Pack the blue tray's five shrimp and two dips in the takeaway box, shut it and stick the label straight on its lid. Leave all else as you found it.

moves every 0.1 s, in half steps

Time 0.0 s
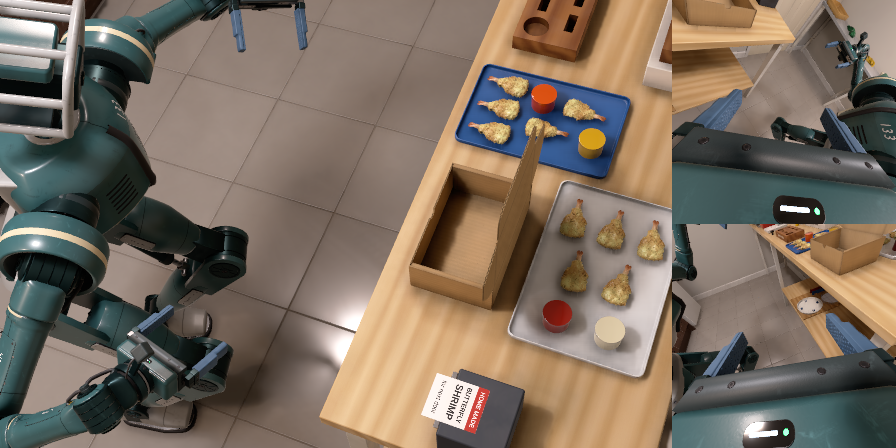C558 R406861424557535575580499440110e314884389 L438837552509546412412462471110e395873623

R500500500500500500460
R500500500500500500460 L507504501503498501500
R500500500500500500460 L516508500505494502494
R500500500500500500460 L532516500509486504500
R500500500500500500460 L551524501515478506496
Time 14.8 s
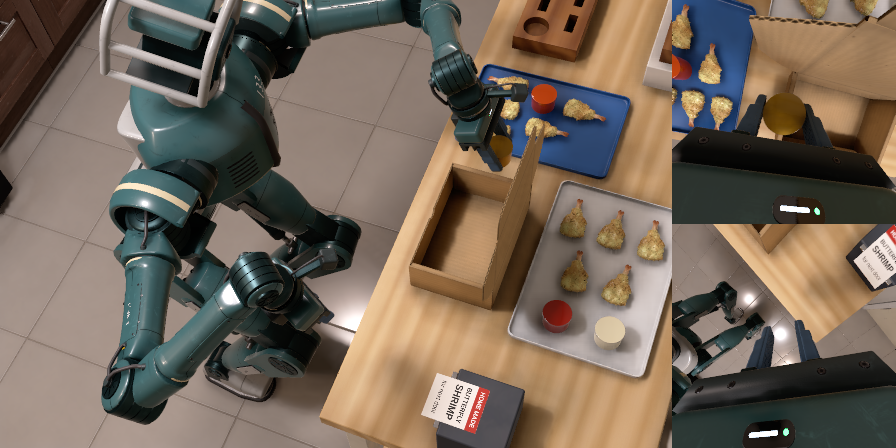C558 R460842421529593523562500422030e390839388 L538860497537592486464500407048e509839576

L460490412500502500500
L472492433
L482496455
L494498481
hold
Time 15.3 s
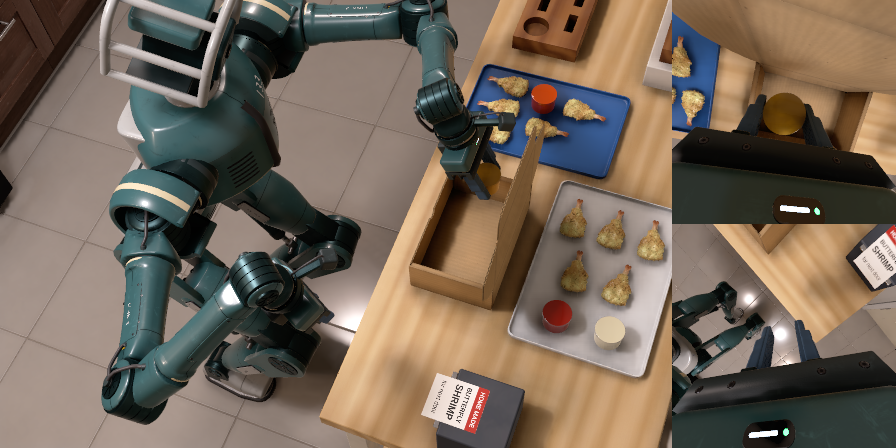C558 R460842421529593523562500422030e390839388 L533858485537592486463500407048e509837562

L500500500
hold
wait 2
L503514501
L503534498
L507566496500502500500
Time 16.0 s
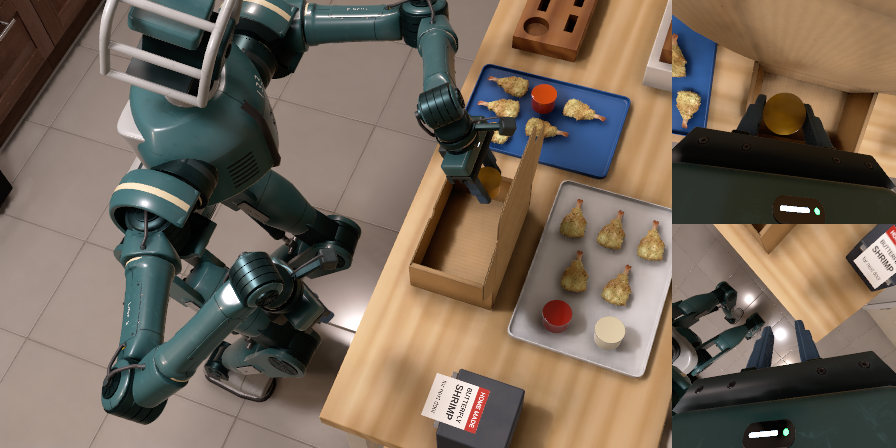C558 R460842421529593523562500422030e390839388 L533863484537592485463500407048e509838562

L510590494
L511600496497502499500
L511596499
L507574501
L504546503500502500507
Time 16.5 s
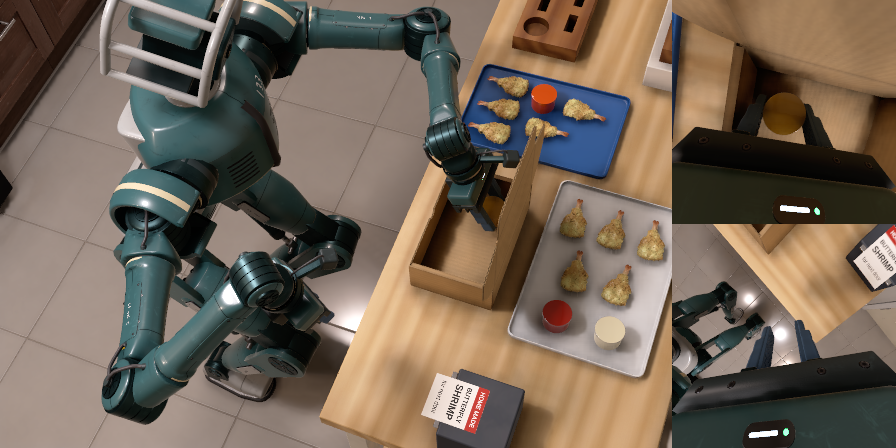C558 R460842421529593523562500422030e390839388 L536885484537591484462499408048e509851565

L501522502
hold
hold
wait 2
L500484500
L498464501
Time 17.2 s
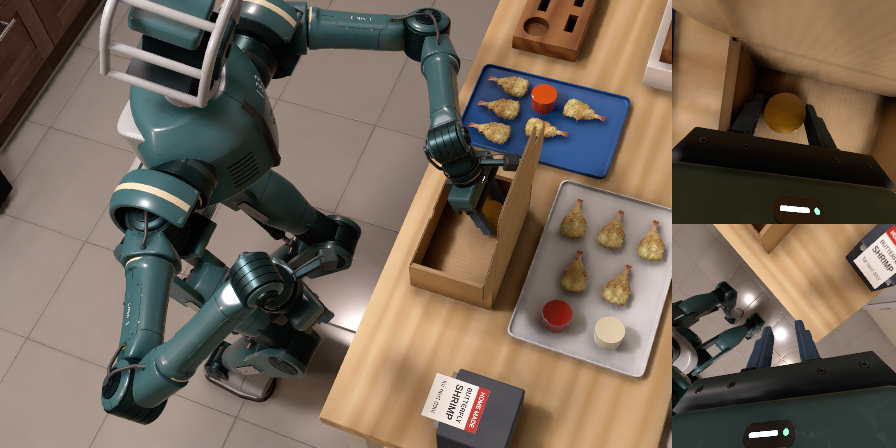C558 R460842421529593523562500422030e390839388 L536886484537591484461499408055e509852566

L491434500
L490412506500498500500
L498412529500490500500
L513432559501482502500
L530466586501476502500
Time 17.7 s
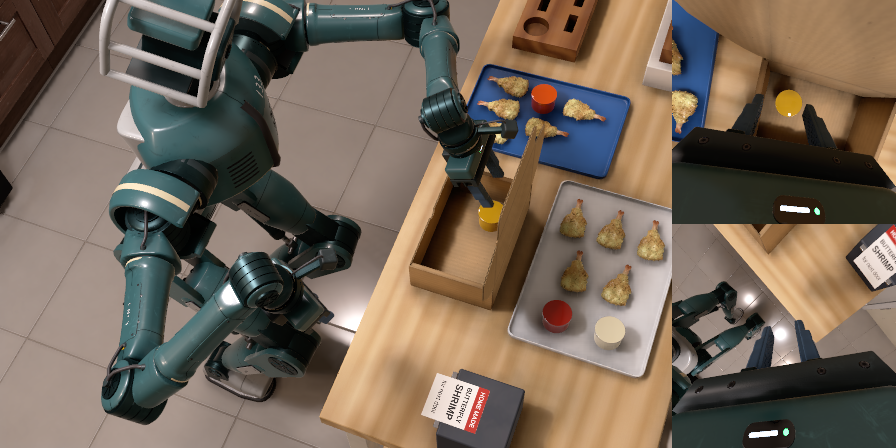C558 R460842421529593523562500422030e390839388 L536868490538592486467499406055e510842568

L543496600500472500503
L546516602502470499500
L546520602503470501500
L547520604501470502500
L548520606500470500500
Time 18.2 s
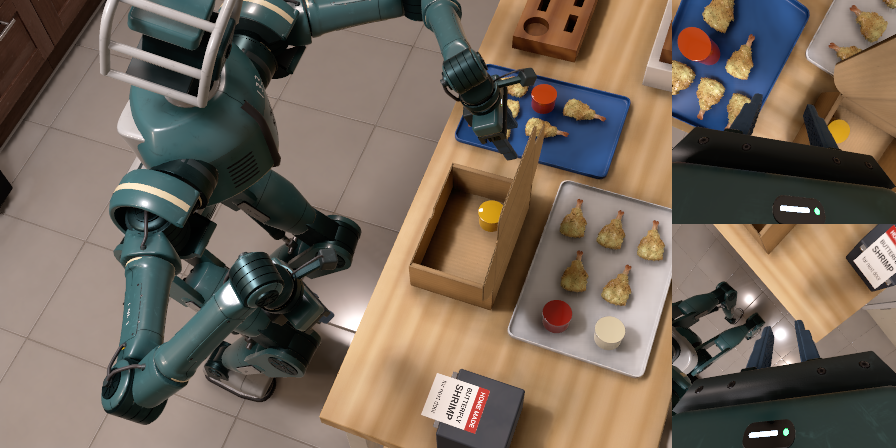C558 R460842421529593523562500422030e390839388 L547870516539592497493500400058e508844587

L546520602500470500500
L546520602501470502500
L545518601501470502500
L544516595502472499500
L534512573502478499500
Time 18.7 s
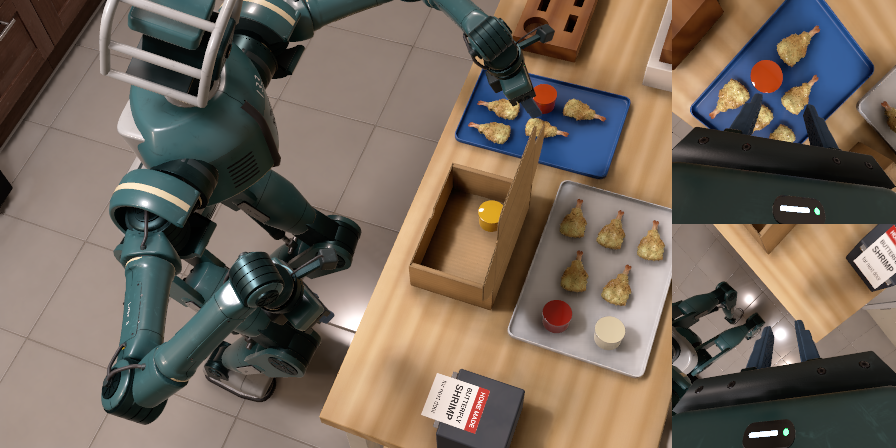C558 R460842421529593523562500422030e390839388 L559874543538592507519500402058e504847602

L521508546500486500500
L510504522
hold
hold
hold
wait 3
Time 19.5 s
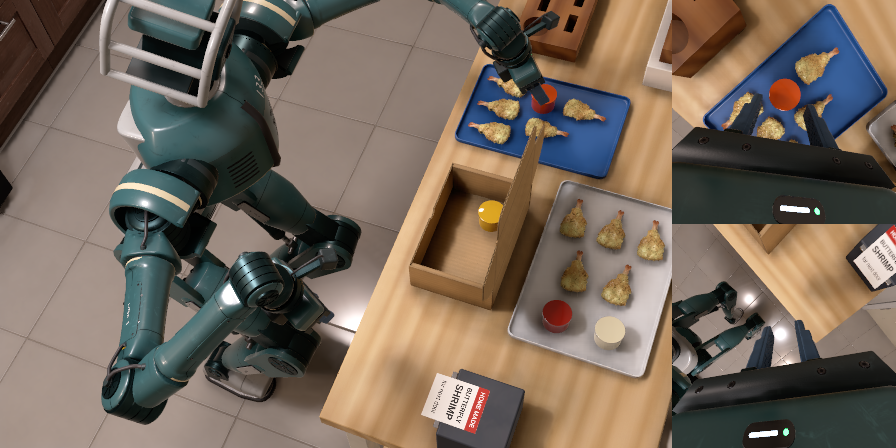C558 R460842421529593523562500422030e390839388 L561876549538592510525500403058e503847604

L505512502
L511526503
L516542505
L521548504
L518542504
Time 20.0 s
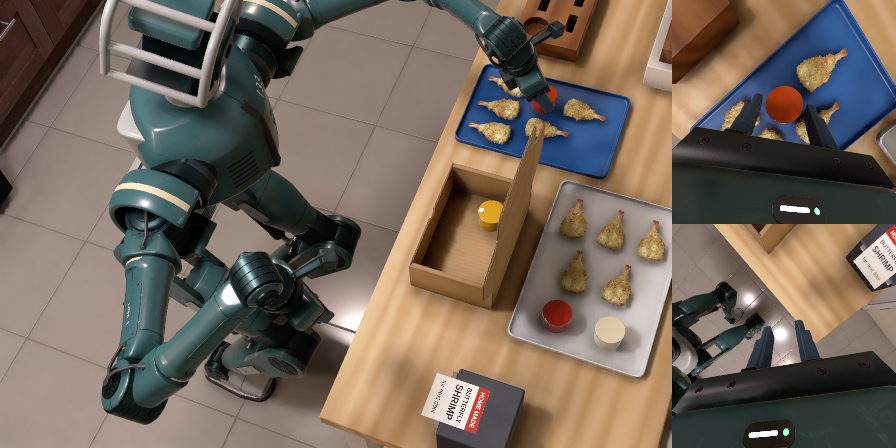C558 R460842421529593523562500422030e390839388 L565884550538592510525500403058e502850604

L514532504
L507518501
hold
hold
L500498500500502500497
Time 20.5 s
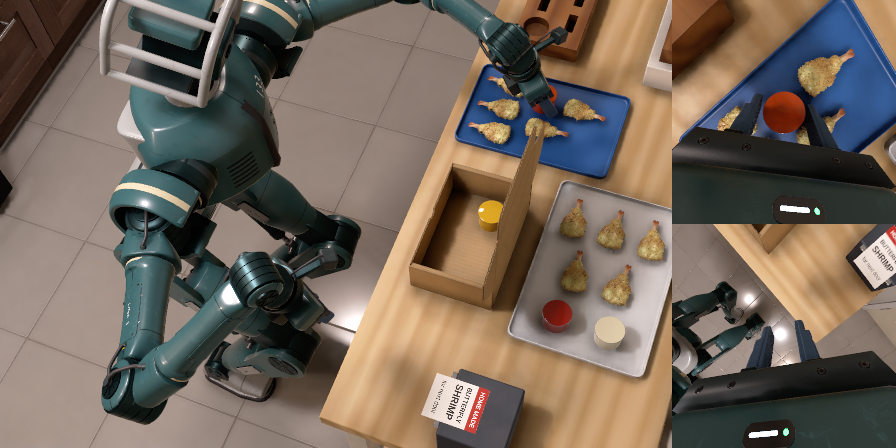C558 R460842421529593523562500422030e390839388 L566887550538592510525500403058e502852604

hold
L500500500500500500497
L500500500500500500497
L500500500500500500497
L500500500500500500497
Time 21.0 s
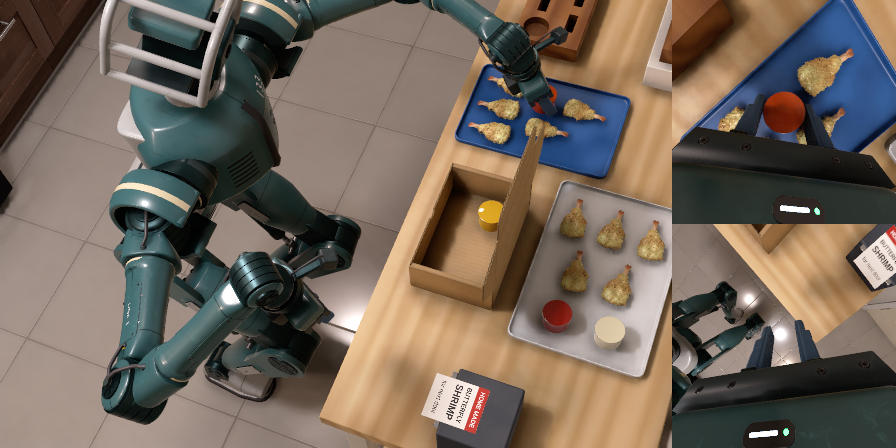C558 R460842421529593523562500422030e390839388 L566887550538592510524500403049e502852604

L500500500500500500497
L500500500500500500497
hold
L500500500500500500497
L500498500
L500488500
L499474498
L494454494
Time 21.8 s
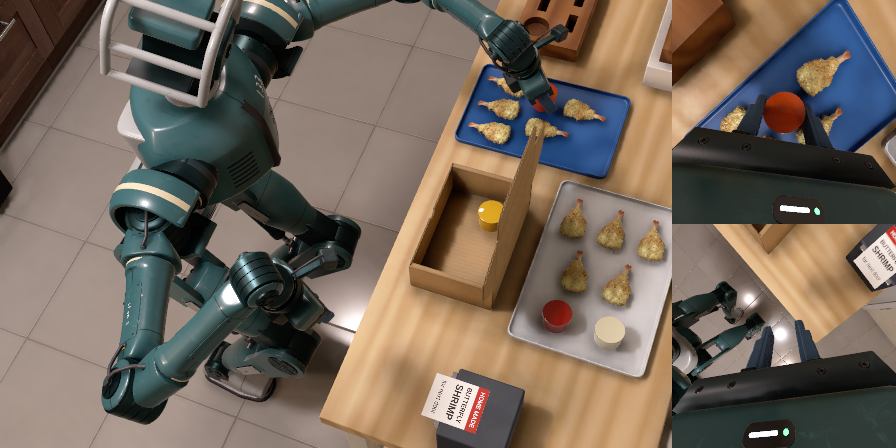C558 R460842421529593523562500422030e390839388 L566885550538592510524500403048e503851604

L492442491
L491446489
L492466491
L494484494
L499494498
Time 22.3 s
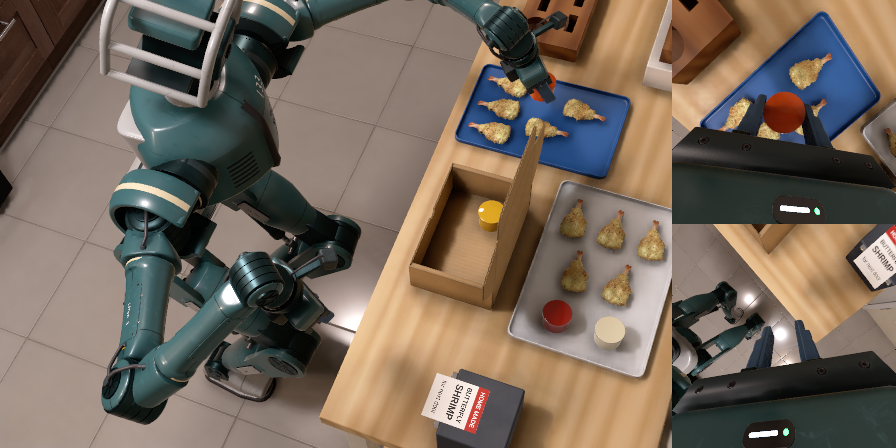C558 R460842421529593523562500422030e390839388 L564874548538592510524500403048e504847602

hold
hold
L490496487500502500500
L480492472500508500500
L463484447499516498500
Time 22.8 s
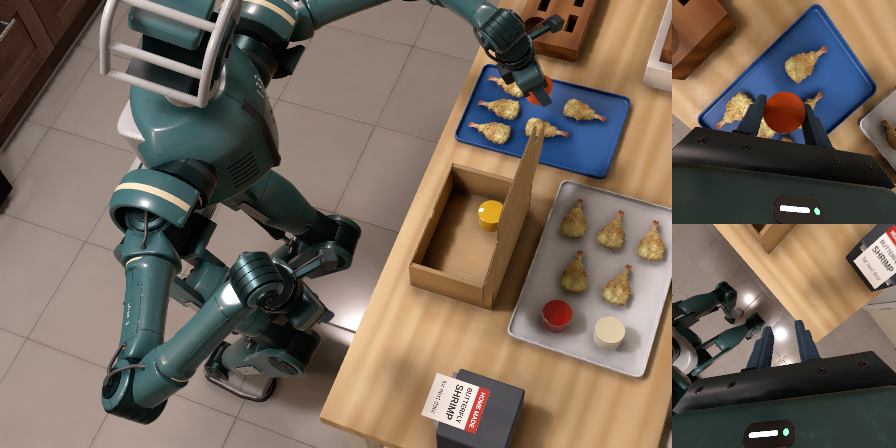C558 R460842421529593523562500422030e390839388 L562873544538592508521500402048e504847601

L451480429499522498500
L441476416500526500500
L437476412501528502500e515486457
Re500498500 L436476410500528500500e512470456
L437476412500528500500e510462460
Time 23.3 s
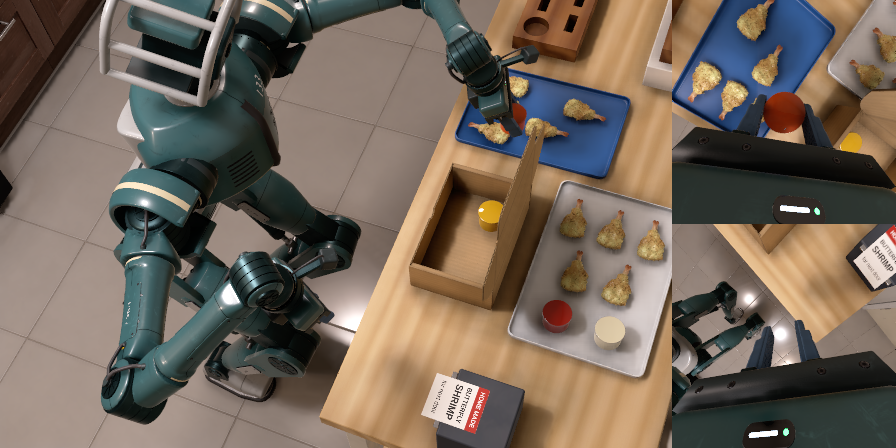C558 R460842421529593523562500422030e390839388 L547867522540592499497500400048e507843592

Re503502501 L437476412500528500500e510466448
L436474410500528500500e507460443
L437476412500526500500e504464442
L438476414500526500500e503474441
L438494414500528500500e503492436
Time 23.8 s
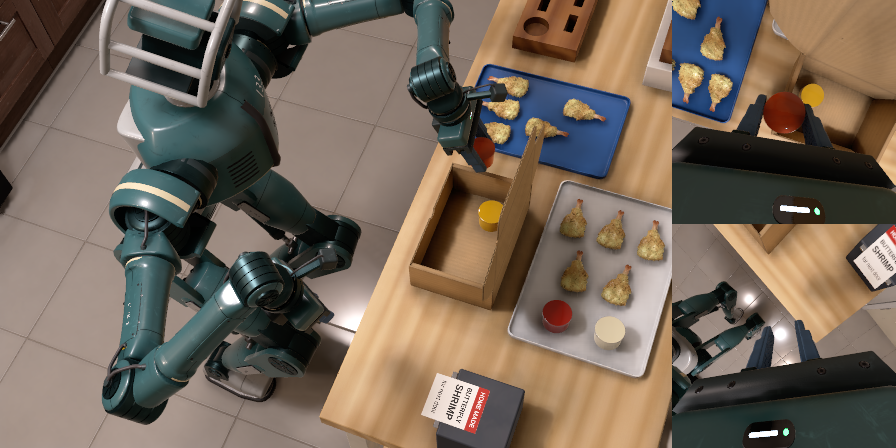C558 R460842421529593523562500422030e390839388 L530861499539592490473501404048e509834578

L442516418500526500500e502502442
L462556441498518501500
L483588470498510501500
L498600492
L503594501
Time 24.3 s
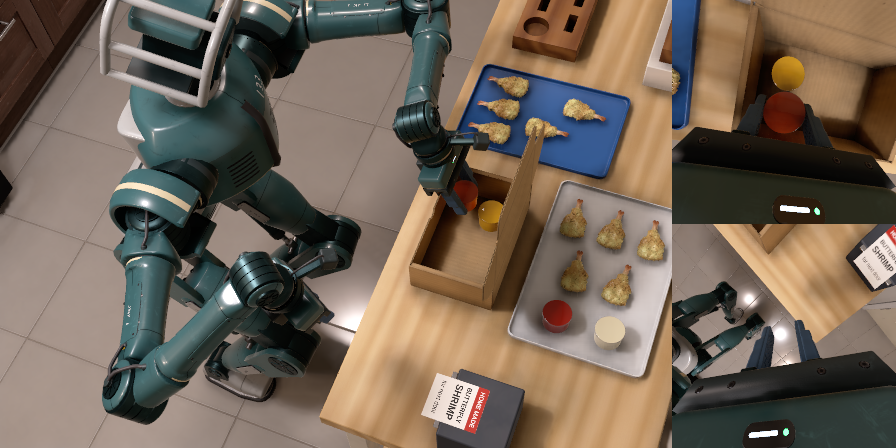C558 R461842421529593523562500422030e390839388 L524879489537592485462500407048e510841570

L504570503500500500500
L503546505500500500508
L502520503
hold
hold
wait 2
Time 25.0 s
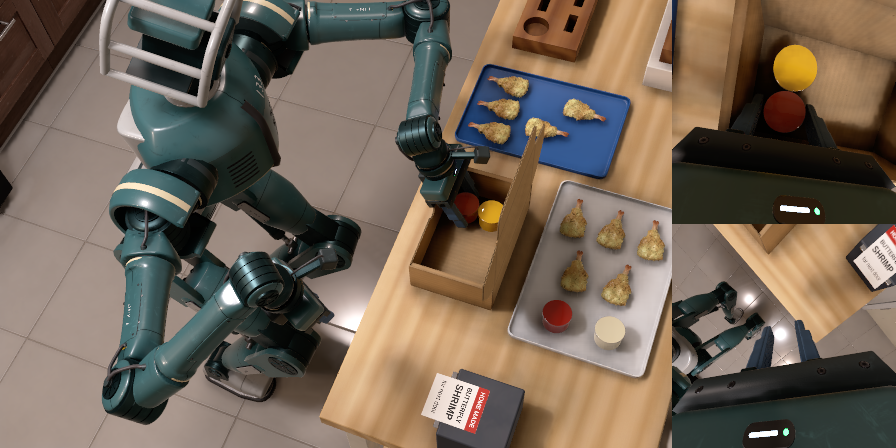C558 R460842421529593523562500422030e390839388 L524887489537592485462500407056e510847571

L500482500
L498460501
L497428499
L499408503
L514406520
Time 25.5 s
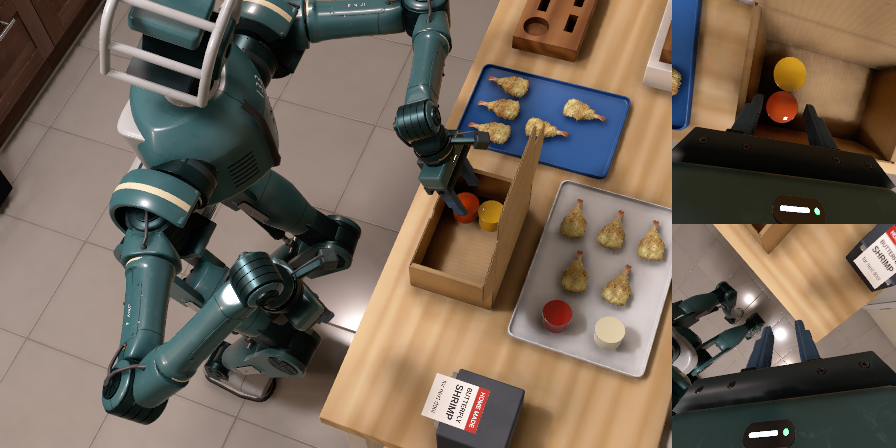C558 R460842421529593523562500422030e390839388 L524874489537592485462500407056e510840570

L530426545501498502500
L551468570
L562504586500496500500
L566528593
L567530591500498500500
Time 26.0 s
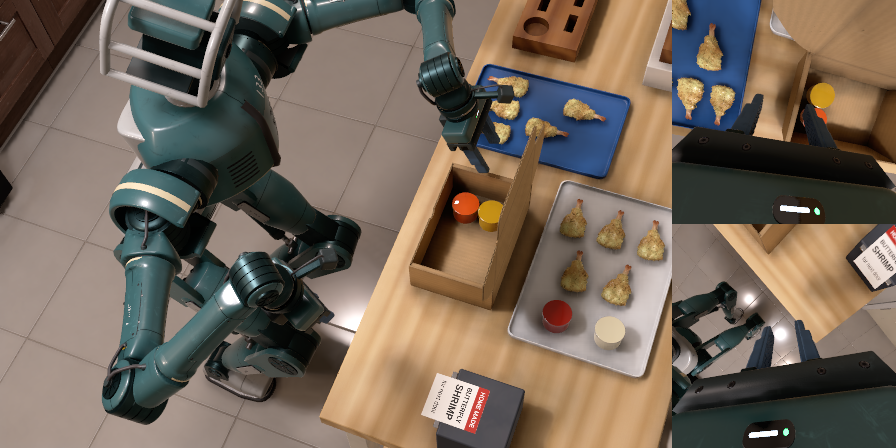C558 R460842421529593523562500422030e390839388 L536867507537592485464500407056e508839586

L567532591501496502500
L566532589
L567532591500496500500
L562530586
L546524566500498500500
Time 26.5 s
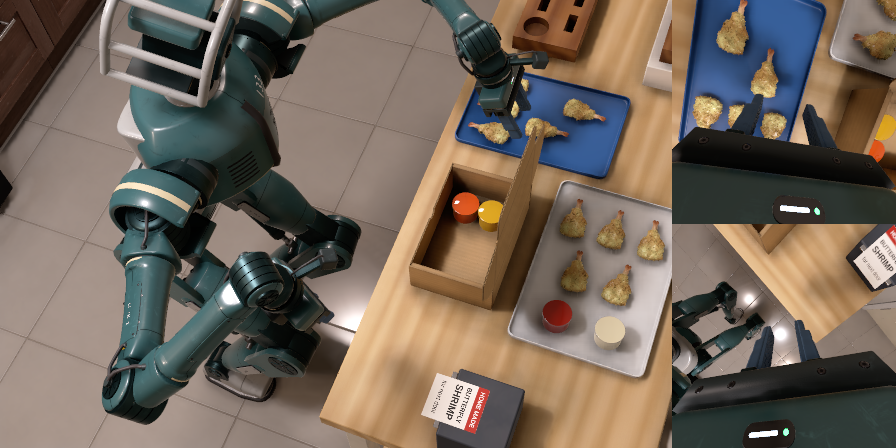C558 R460842421529593523562500422030e390839388 L553875530537592486466500406056e503844604

L532516544
L515506519
L506502506
L500500500
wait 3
L503510498e503496496
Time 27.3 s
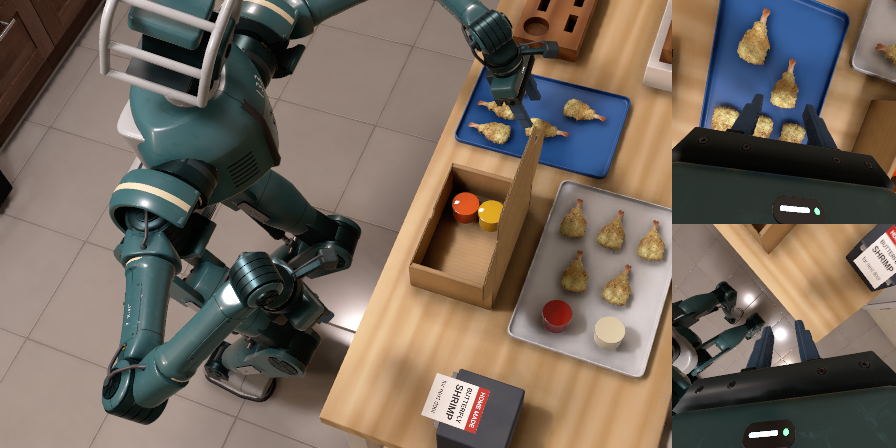C558 R460842421529593523562500422030e390839388 L557877536537592487467500406056e501845607

L509524495501502502500
L516540491
L519552489500502500500
L517546490
L511532496
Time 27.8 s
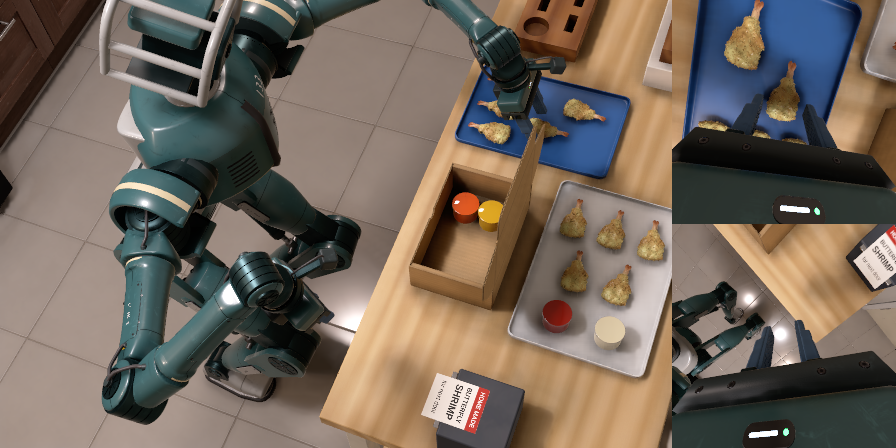C558 R460842421529593523562500422030e390839388 L561887534536592486466500406056e502848605

L506516499
hold
hold
L500500500500500500497
hold
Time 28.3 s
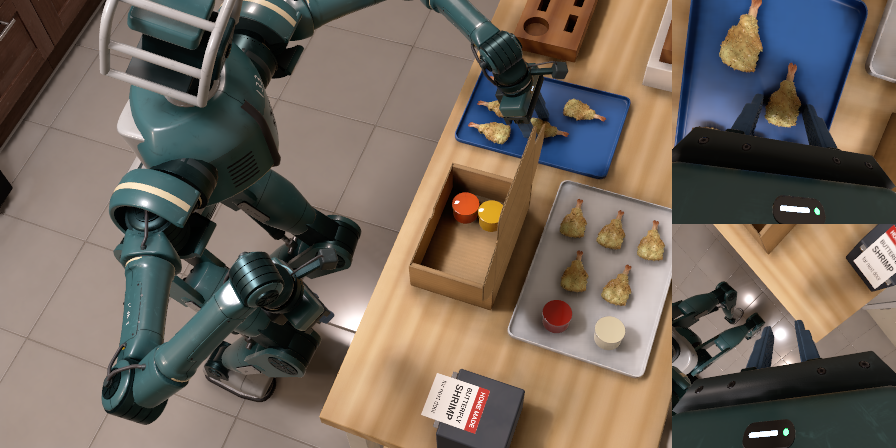C558 R460842421529593523562500422030e390839388 L562889534536592486466500406053e502849604

L500500500500500500497
hold
L500500500500500500497
hold
L500500500500500500497
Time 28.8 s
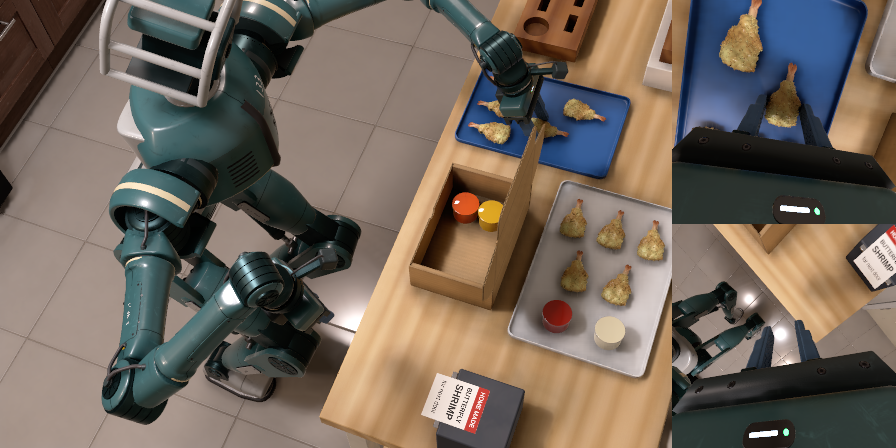C558 R460842421529593523562500422030e390839388 L562889534536592486466500406047e502849604

hold
L500500500500500500497
hold
L500500500500500500497
hold
L500498500
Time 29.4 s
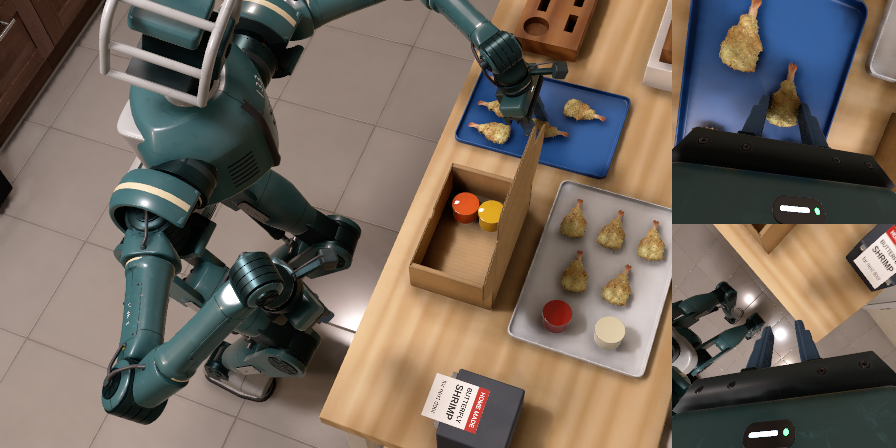C558 R460842421529593523562500422030e390839388 L562889534536592486466500406040e502849604

L500488500
L499474498
L495454496500500500497
L490442494
L488446491
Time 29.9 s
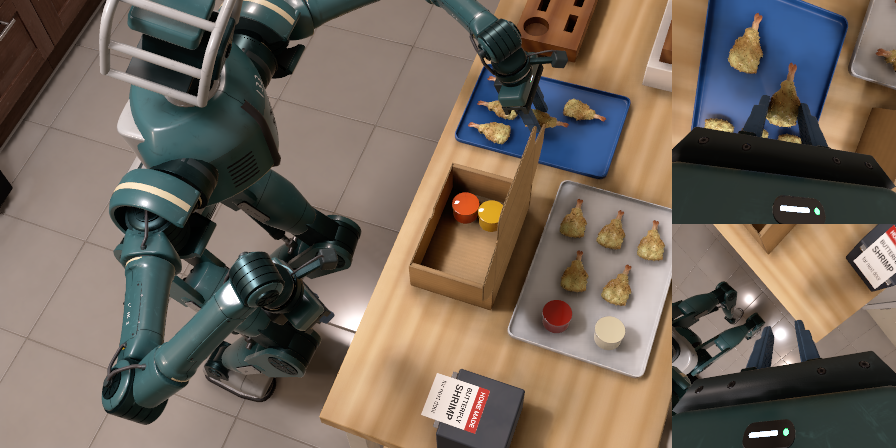C558 R460842421529593523562500422030e390839388 L560879533536592486466500406040e503846604

L489466492
L495484496
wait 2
L500500500
L497498499
L487488498
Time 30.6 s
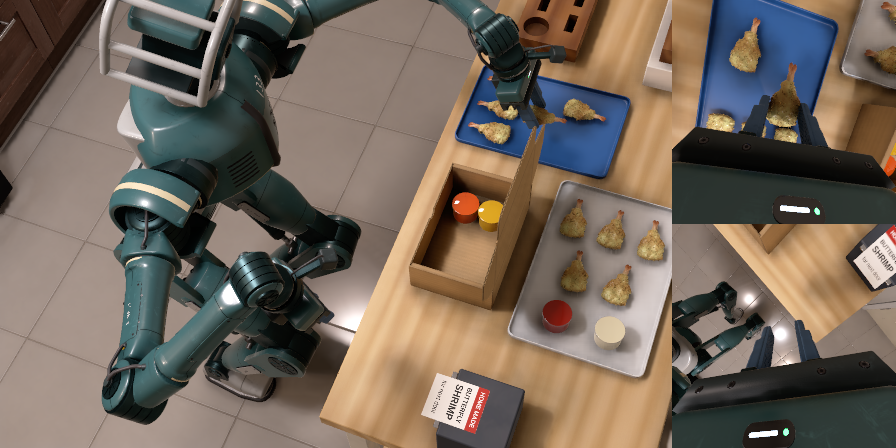C558 R460842421529593523562500422030e390839388 L559876532536592486466500406039e503844603

L473476492
L451460477
L435448458501502502500
L430450434
L435462417e518468439
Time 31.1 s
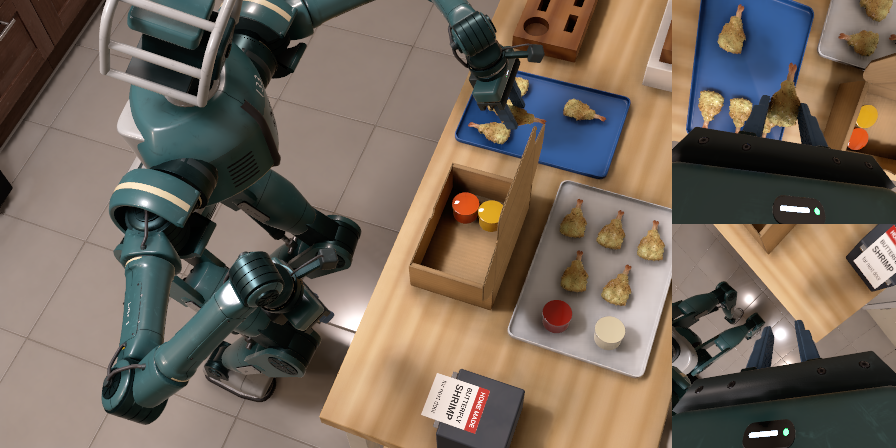C558 R460842421529593523562500422030e390839388 L547866524536592486465500406039e505840599

L443476403500502500500
L451482397
L456490394501502502500
L460492392
L460494389500502500500
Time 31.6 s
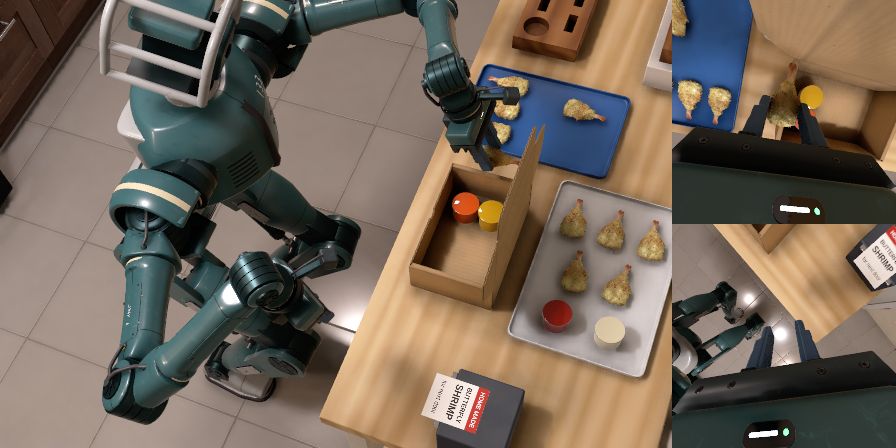C558 R460842421529593523562500422030e390839388 L534861498535593487464500407039e509834576

L460496389500502500500
L462496393
L462496393500502500500
L463506394
L466524400
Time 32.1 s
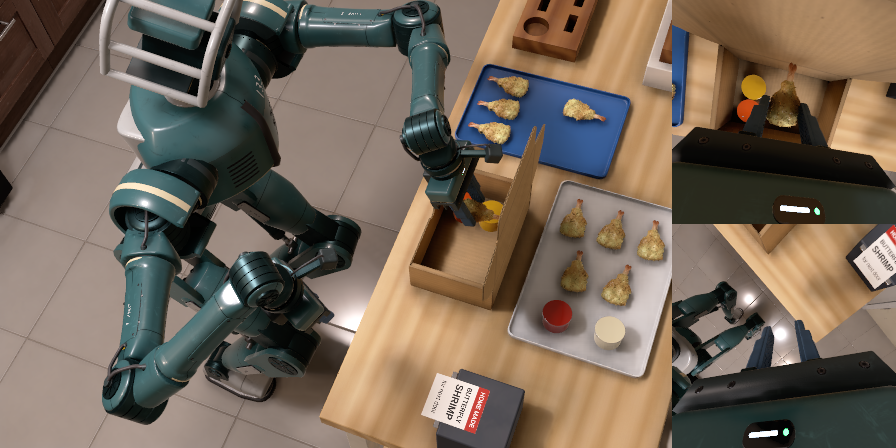C558 R460842421529593523562500422030e390839388 L524861469534593487462501407039e505831548

L476558424
L487590452498502501500
L497606479
L501600490
L500576496
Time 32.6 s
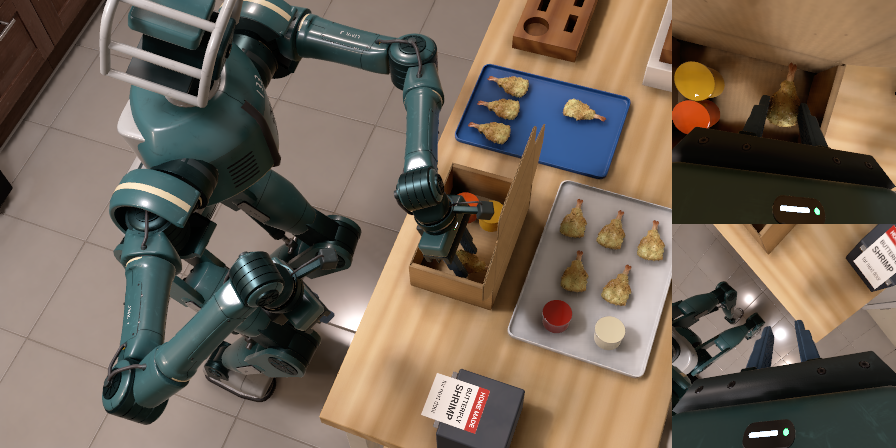C558 R460842421529593523562500422030e390839388 L521882457533593486462500408039e502841539

L497550495499500498507
L498524497
hold
hold
hold
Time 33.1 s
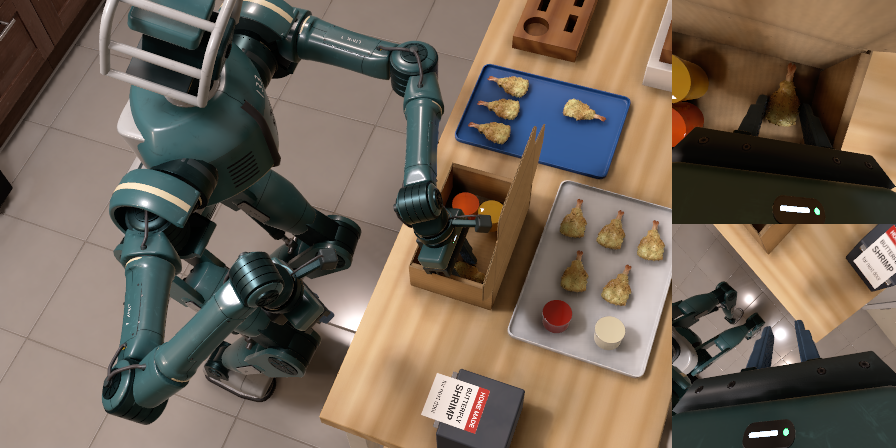C558 R460842421529593523562500422030e390839388 L521889457534593486462500408046e502844539

hold
L501482502
L499460503
L499428503
L502406508
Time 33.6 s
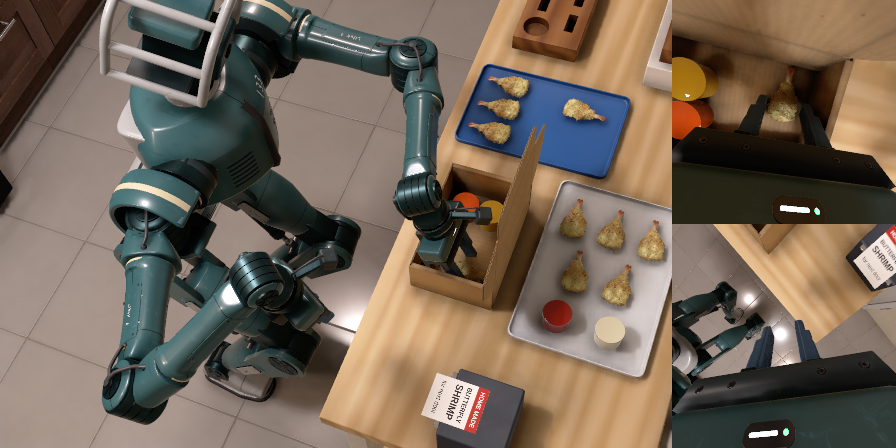C558 R460842421529593523562500422030e390839388 L521881457534593486462500408046e502840539

L512406530
L523420558500502500500
L535454583
L543482600500504500503
L545502608
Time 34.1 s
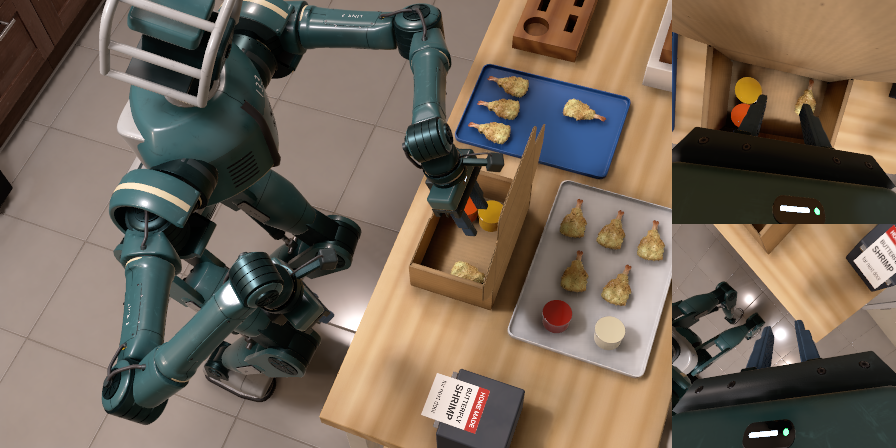C558 R460842421529593523562500422030e390839388 L527865473534593485460500408049e507833554

L545506608500504500500
L545508608
L546508607500504500500
L548508606
L550510605500504500500
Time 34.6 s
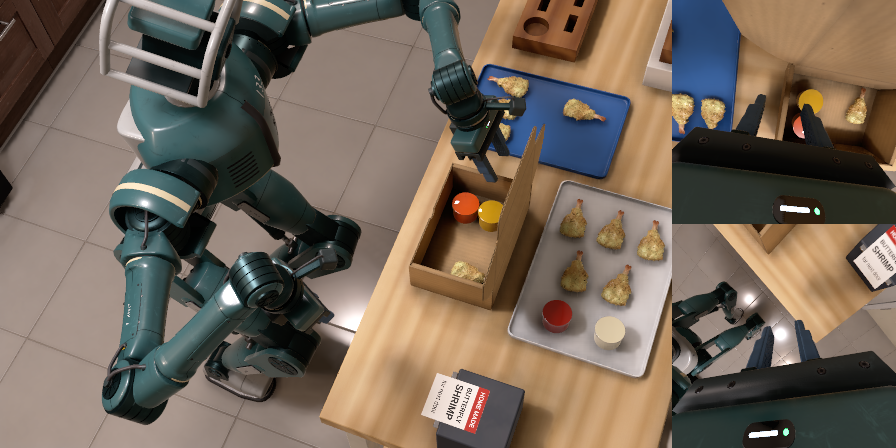C558 R460842421529593523562500422030e390839388 L539866501534592483457500410049e509837581

L554512600
L559514597501502497503
L566516593501504497500
L572518590
L576522586500504500500
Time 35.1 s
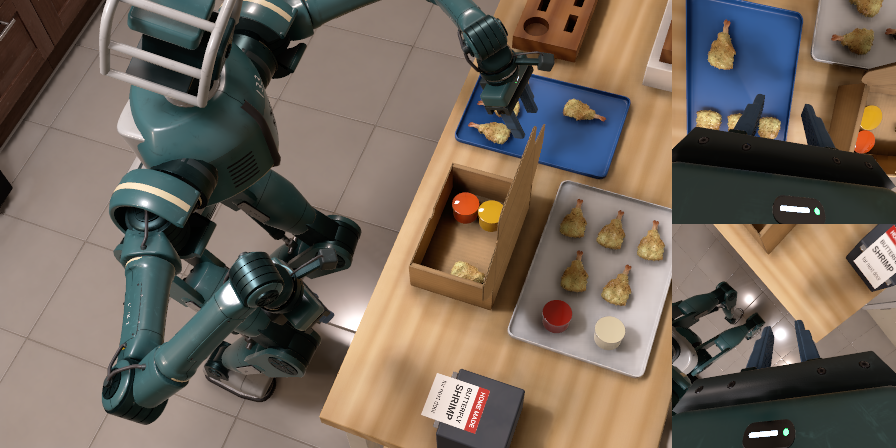C558 R460842421529593523562500422030e390839388 L555870526535592482454500411052e504842600

L580526581
L582526573499502498500
L580526565499502498503
L562520550499502498500
L541514532
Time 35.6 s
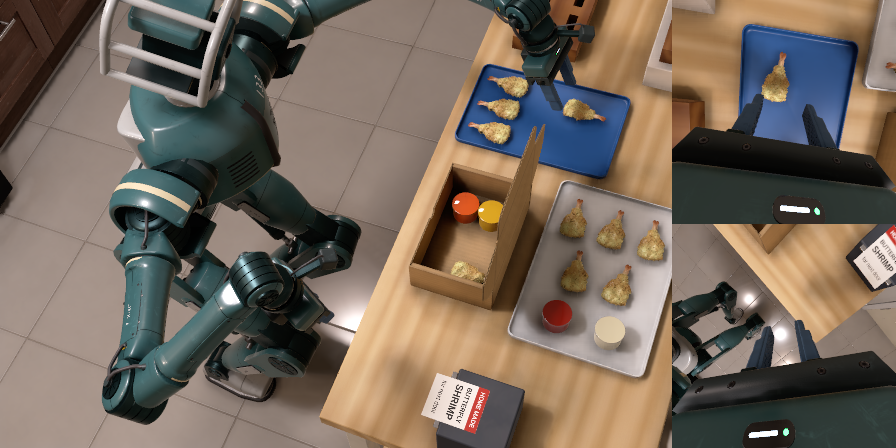C558 R460842421529593523562500422030e390839388 L575877545535592480452499412055e502845605

L520506514
hold
hold
L500500500
L500500500500502500500
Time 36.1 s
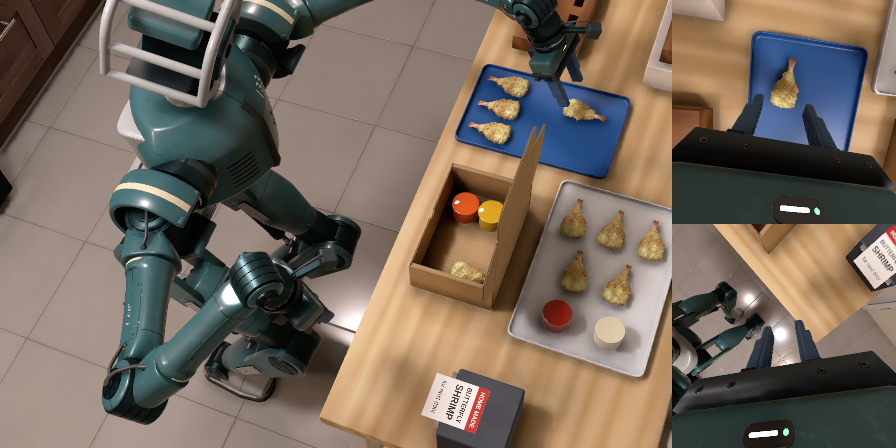C558 R460842421529593523562500422030e390839388 L577877547535591480452500412055e502845605

hold
L500500500500500500500
hold
L502502499
L504510495
L508522493500502500500
L513540490
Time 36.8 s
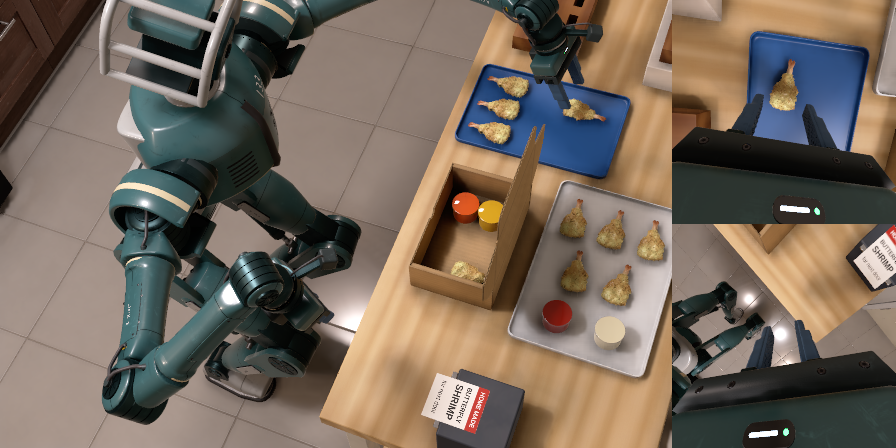C558 R460842421529593523562500422030e390839388 L578879546535591480451500413055e503846604

L518550487502502499500
L516546488
L513530490
L507514496
hold
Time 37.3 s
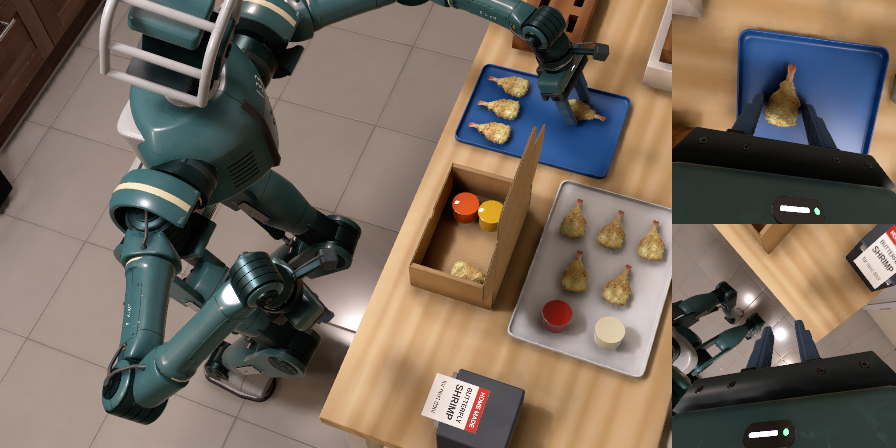C558 R460842421529593523562500422030e390839388 L582889544535592481451500413055e504849600

L500500500
L498500501499500498497
hold
L500500500
L502500499498500501497
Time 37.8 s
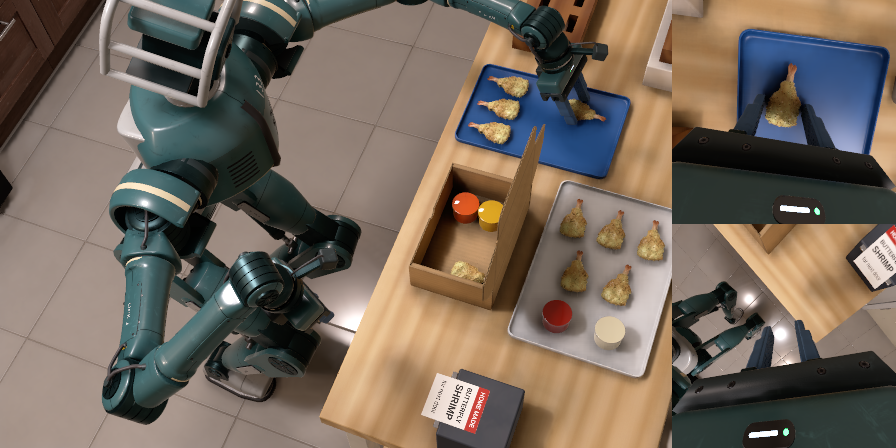C558 R460842421529593523562500422030e390839388 L581889544536591480451501413052e504849601

hold
L500500500500500500497
hold
L500500500500500500497
L500500500
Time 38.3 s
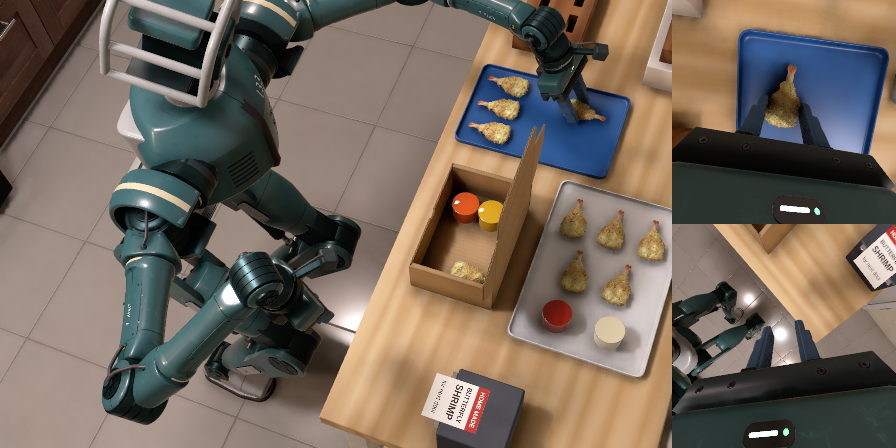C558 R460842421529593523562500422030e390839388 L582889544536591480451500413043e504850601

L500500500500500500497
hold
L500500500501500502497
hold
hold
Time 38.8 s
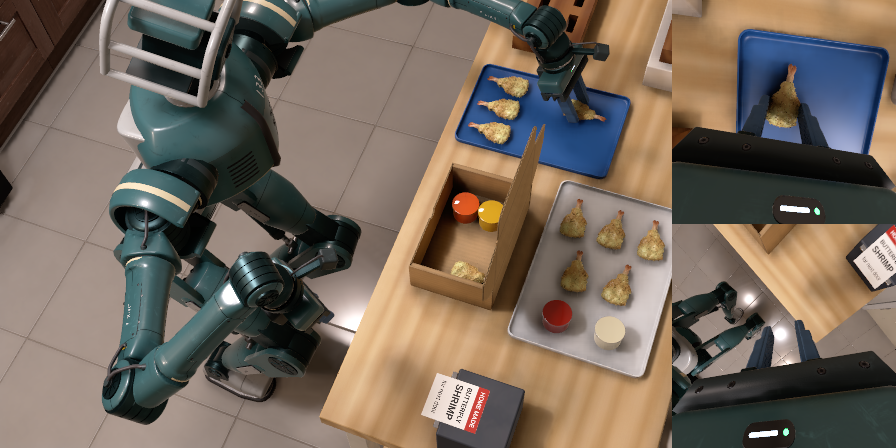C558 R460842421529593523562500422030e390839388 L582889544535591480451500413040e504849601

L500498500
L500488500
L499474498
L494454497
L490442494
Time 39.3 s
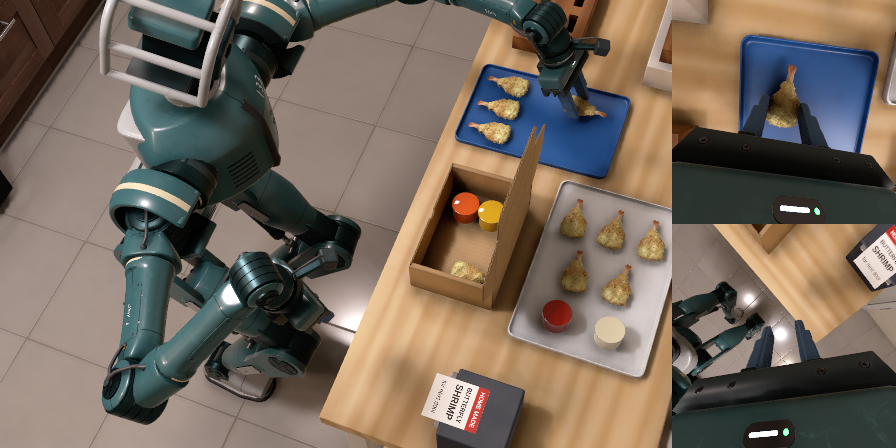C558 R460842421529593523562500422030e390839388 L581884543535591480451500413040e504847600

L487448493
L488466495
L494484497
hold
hold
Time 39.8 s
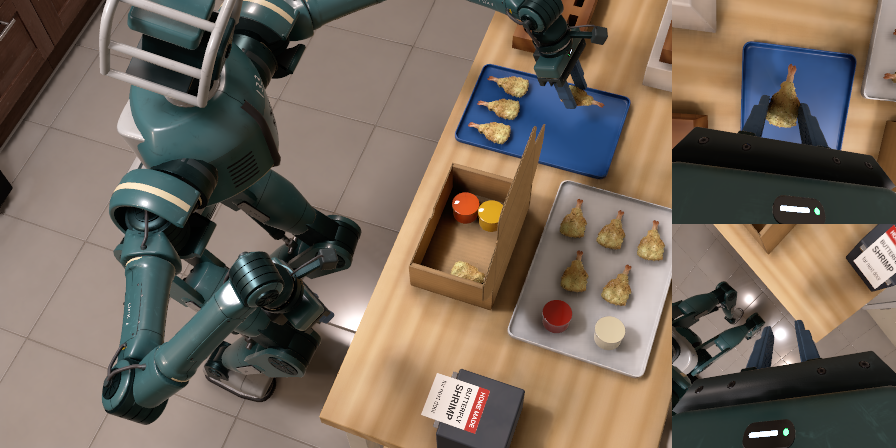C558 R460842421529593523562500422030e390839388 L579876542535592480451500413040e504844600

L500500500
L497500499
L486494496
L469488490
L443478480500498500500
L420472472500496500500e489484525
